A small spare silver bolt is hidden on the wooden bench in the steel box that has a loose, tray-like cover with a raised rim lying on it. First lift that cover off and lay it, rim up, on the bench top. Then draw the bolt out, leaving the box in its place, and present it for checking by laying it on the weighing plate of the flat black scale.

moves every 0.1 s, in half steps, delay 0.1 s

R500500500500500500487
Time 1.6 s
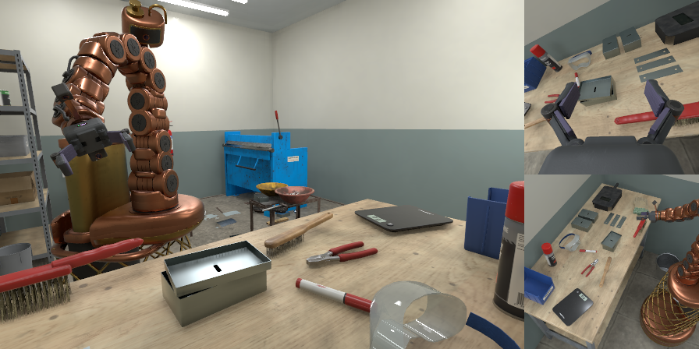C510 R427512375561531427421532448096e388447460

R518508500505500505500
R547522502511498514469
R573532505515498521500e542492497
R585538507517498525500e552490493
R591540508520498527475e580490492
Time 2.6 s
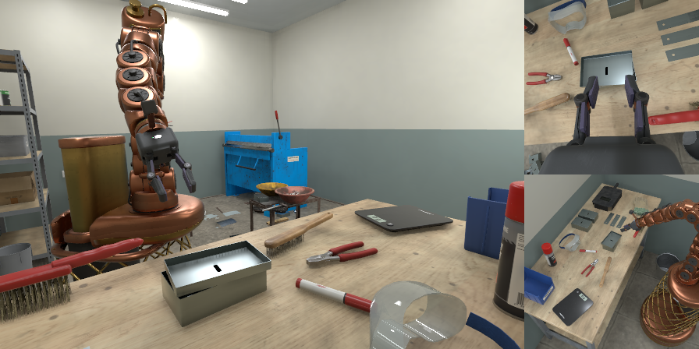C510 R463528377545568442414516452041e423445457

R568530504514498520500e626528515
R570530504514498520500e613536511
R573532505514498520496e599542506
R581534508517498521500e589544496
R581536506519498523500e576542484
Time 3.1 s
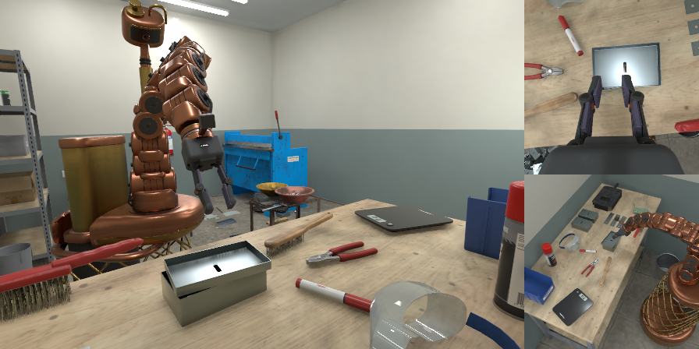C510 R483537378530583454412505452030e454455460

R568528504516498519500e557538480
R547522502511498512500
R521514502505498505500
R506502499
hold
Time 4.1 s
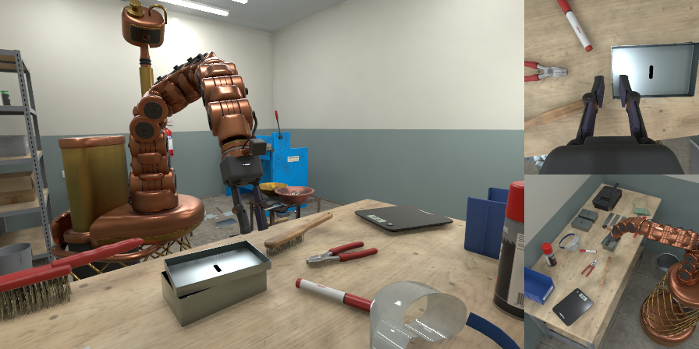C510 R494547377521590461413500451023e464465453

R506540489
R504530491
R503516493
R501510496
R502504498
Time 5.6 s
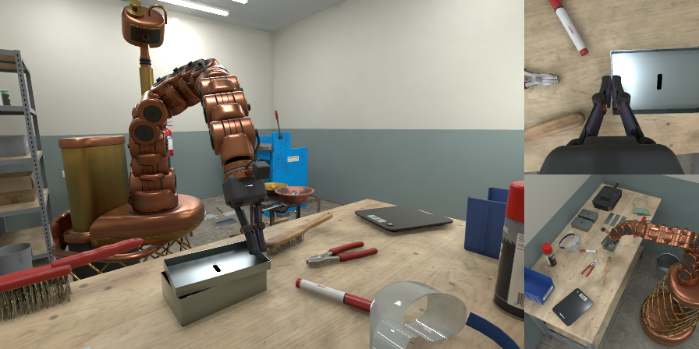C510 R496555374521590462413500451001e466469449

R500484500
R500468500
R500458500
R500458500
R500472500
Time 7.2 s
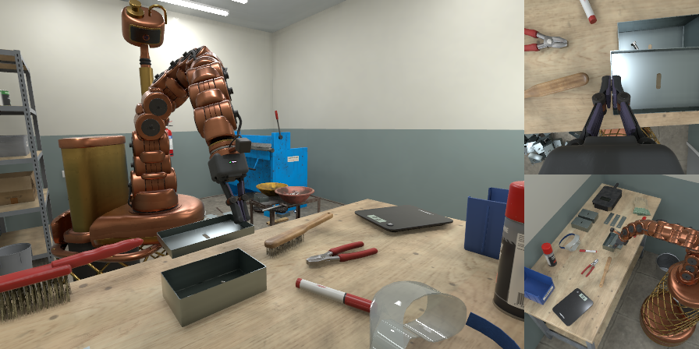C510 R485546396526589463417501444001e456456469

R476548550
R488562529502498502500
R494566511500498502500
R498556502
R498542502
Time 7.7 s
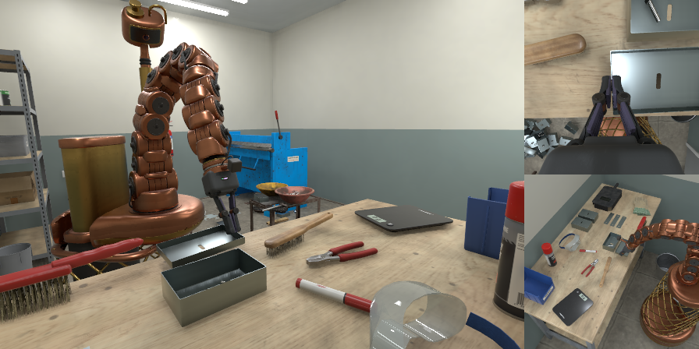C510 R481560404527590465420500440001e453458463

R499530504
R498522502
R498510502
hold
hold
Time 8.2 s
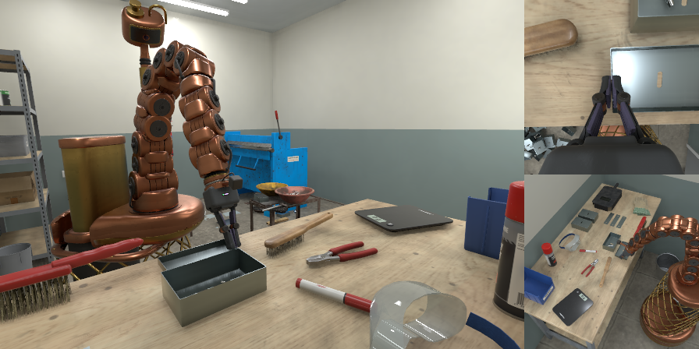C510 R480566405526590464420500441001e452459458

hold
hold
R502500500500500500510
hold
hold
hold
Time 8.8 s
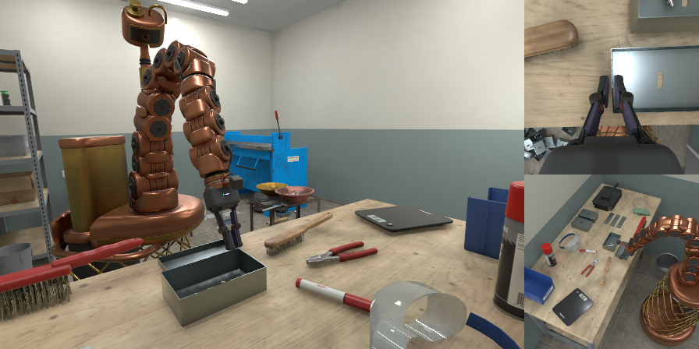C510 R481566405526590464419500441016e452459458

R499486496500498500513
R500460492
R502440479500492500500e497478523
R502430459500480498500e480472492
R502442438500472498500e470474453
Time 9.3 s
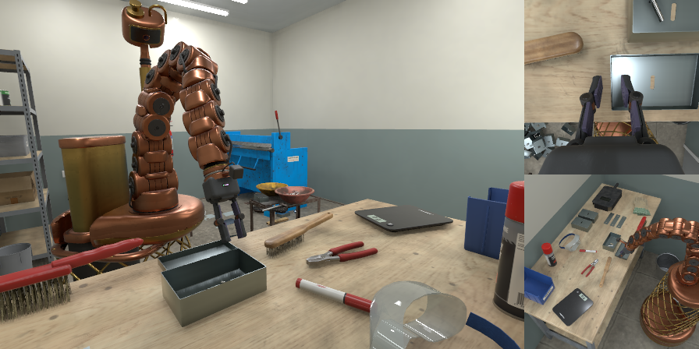C510 R481557402528590465422500437029e451455462

R505464427499466496500e461484418
R506488419499464494500e454498395
R505498415499462494500e452508387
R503502418497464495500
R501502424497466495500
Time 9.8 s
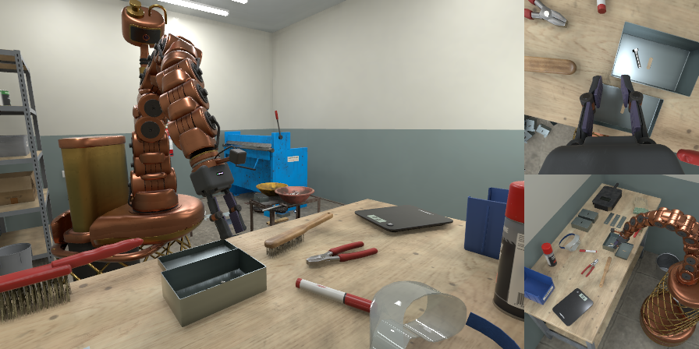C510 R483550382539589475446500416029e443455438

R500502433496472493500
R500504449497478495500
R501502467497484496500
R499500484
hold
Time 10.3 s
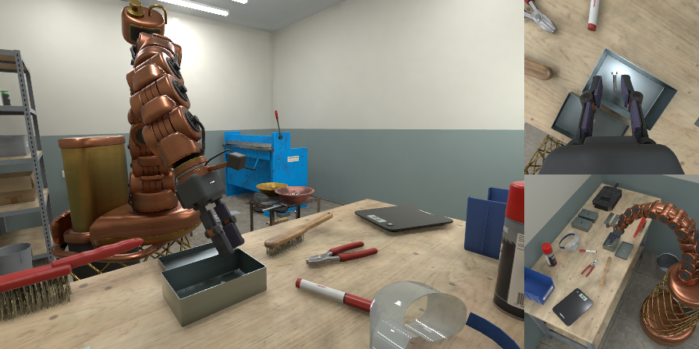C510 R484551369545587482464500407029e438459424

R500500500500500498500
hold
R502504500500500500497
R506522499
R511542496500500500494
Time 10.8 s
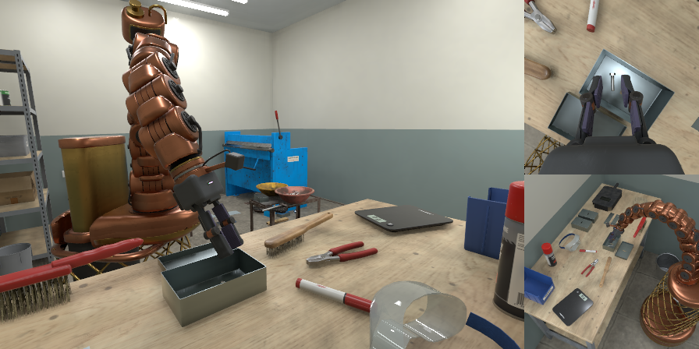C510 R484552368546587482464500407027e438460423

R513552493
R513552493
R511544496
R509534496
R504522497
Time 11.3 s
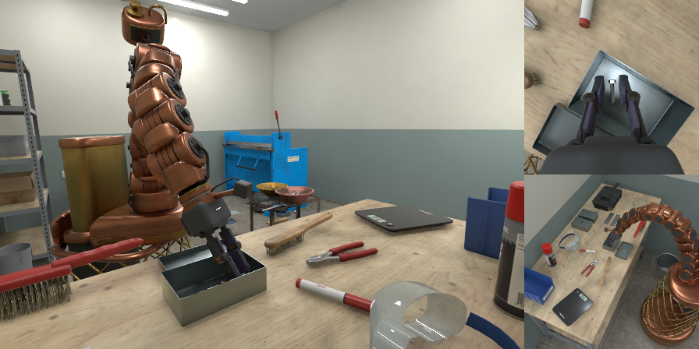C510 R487564367546587483464500407023e441468417

R502512500500502500497
R502506502
hold
hold
R500500500500500500490
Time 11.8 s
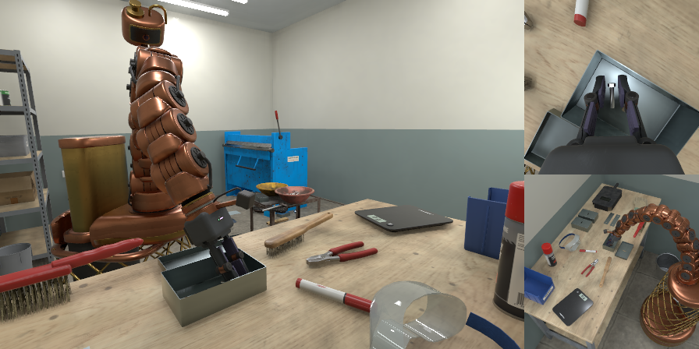C510 R488567366546587482463500407020e441469417

R500500500500500500490
R500500500500500500483
hold
hold
hold
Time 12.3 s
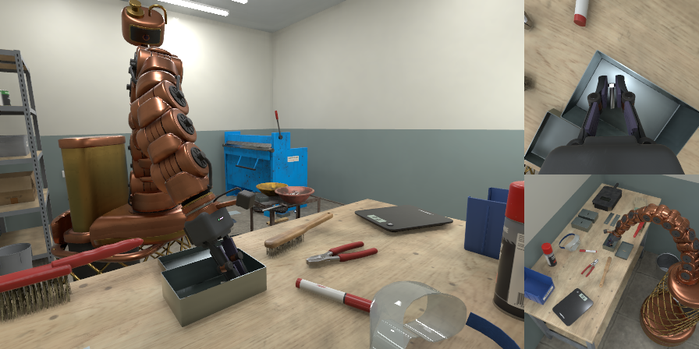C510 R488567366546587482464500407012e441469417

hold
hold
R498490502
R496474503
R495456503
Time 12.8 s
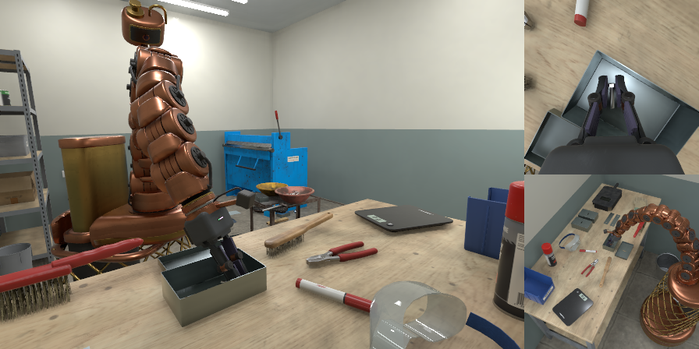C510 R487565367546587482464500407011e441467418

R494442501
R492438500
R494446501
R496462501
hold
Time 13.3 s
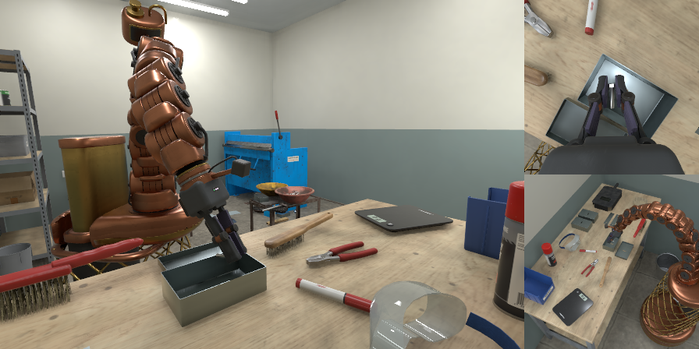C510 R486551367546587482463500407011e440460424

hold
hold
hold
R526490519500494500500
R553482540500488502500e527488523
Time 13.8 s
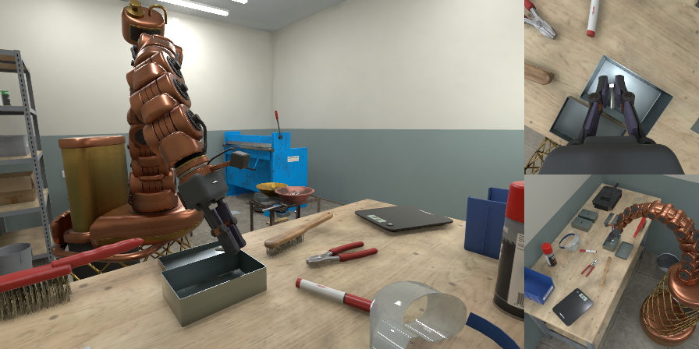C510 R486550368546587482464500407011e441459425

R575478556500484502500e542488534
R582478563502482502500
R587480566502482502500
R589482567500482500500
R590486569500482498500
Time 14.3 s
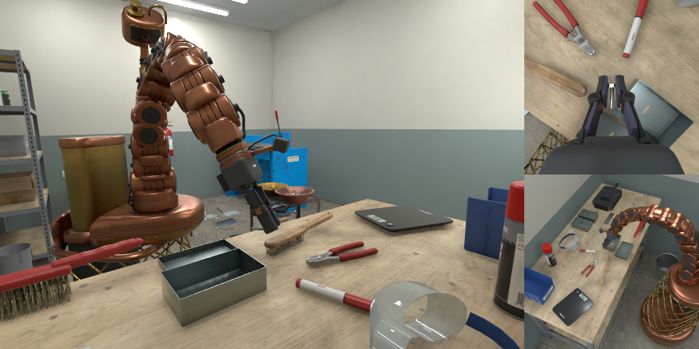C510 R507545383546588489478500402011e454457436

R592490569502482498500
R591496567502482498500
R591498567501482496500
R589502567501484496500
R589504567501484496500
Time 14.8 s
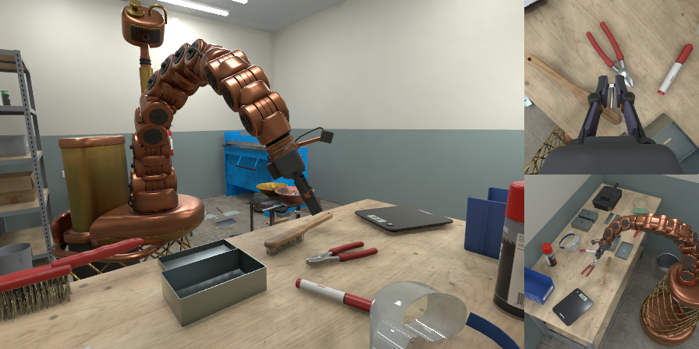C510 R531543402548588497494500400011e468461445

R591504567501484494500
R592506569501484494500
R591504567501484494500
R591504567501484494500
R589506567501484494500
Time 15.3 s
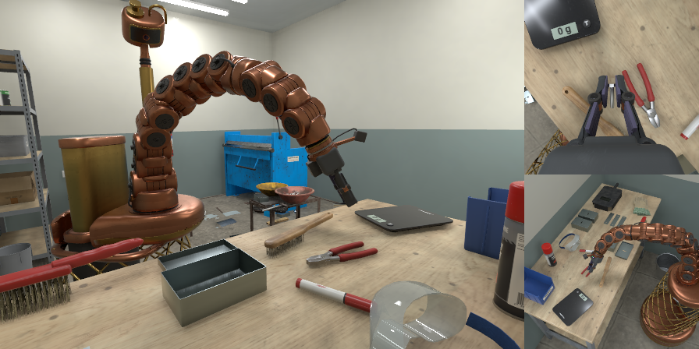C510 R555545420550587505509500400011e480468451

R589504567501484494500
R589506567501484494500
R589508565503486493500e548542494
R589512563503486493500
R586518562501486496500
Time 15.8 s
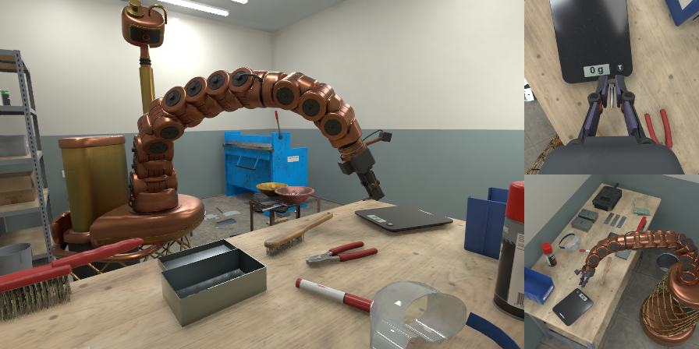C510 R578546439551585512523500403011e493479450

R580526559501488496500
R575534556501490496500
R567538545502492498500
R557542539500494498500
R540538526500496498500
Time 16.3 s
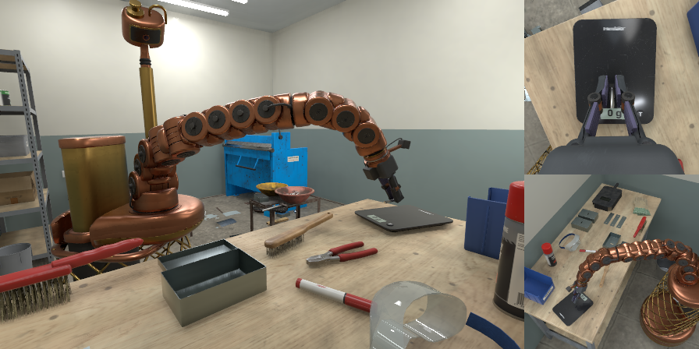C510 R597554453549585517532501405011e508498451

R524532517
R511524504
R504522501e505502505
R500514500
hold
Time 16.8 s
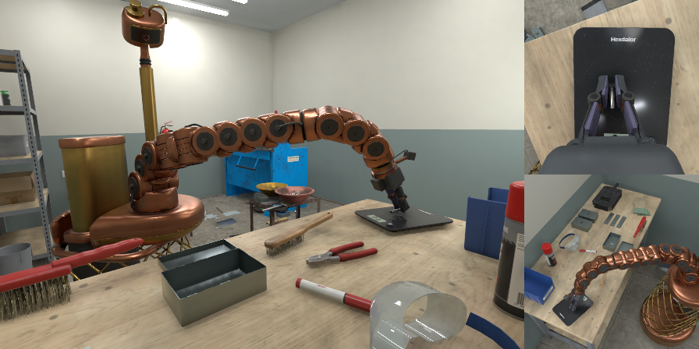C510 R602562456550585518533500406011e512503453

hold
hold
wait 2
R500502500500500500513
hold
hold
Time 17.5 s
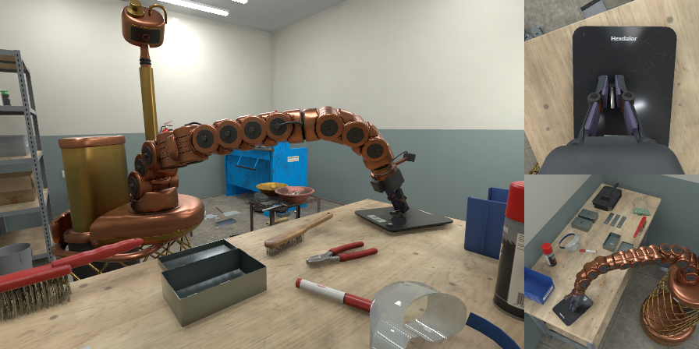C510 R602562456550585518533500406012e511502453

hold
hold
hold
R500496500500500500507
R498480500
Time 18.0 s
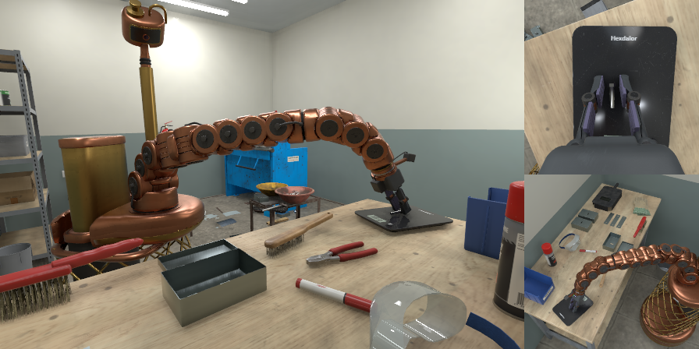C510 R602562456550585518533500406025e511502453

R492460502498500502516
R480438502498502502500
R471426506499504504519
R462426506499506506500
R465430507499504506510
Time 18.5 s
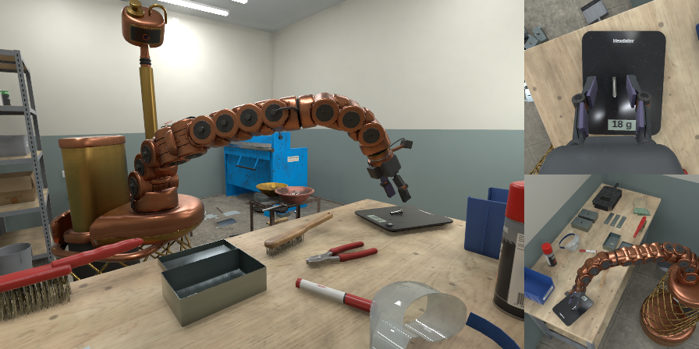C510 R597549457548586516531500405054e507487456

R469442506499504504500
R477456507499504504500
R487476505499502504500
R496490501
hold
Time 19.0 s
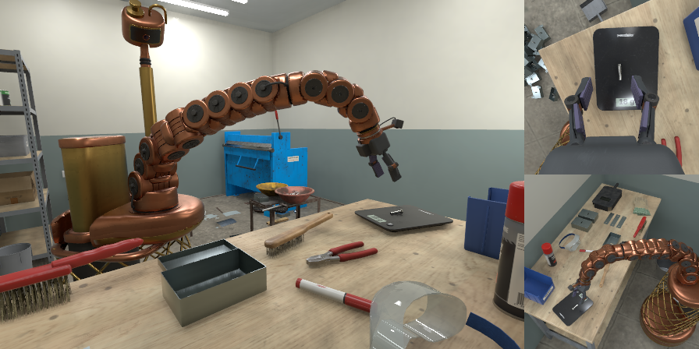C510 R591537458546588513528500404060e503478460

hold
hold
hold
hold
hold
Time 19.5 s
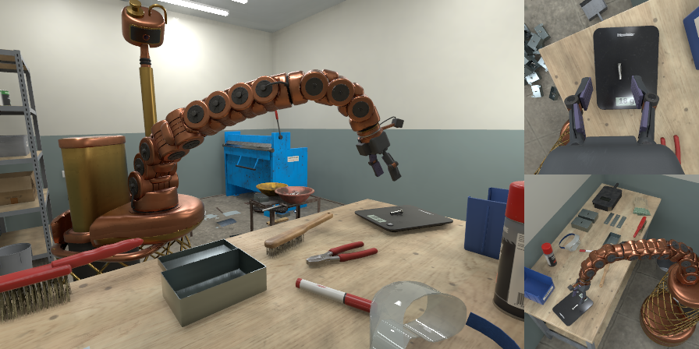C510 R591537458546588514528500404060e503478460

hold
hold
hold
hold
hold
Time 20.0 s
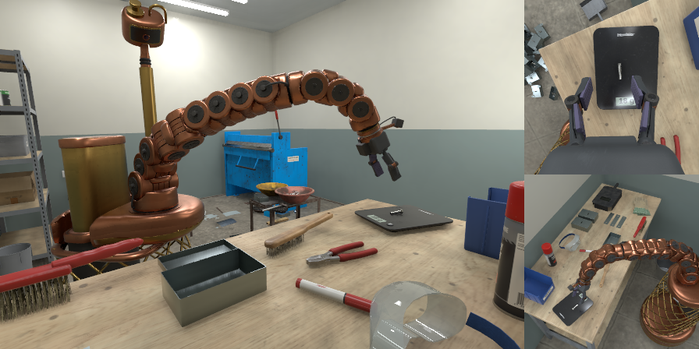C510 R591537458546588514528500404060e503478460

done
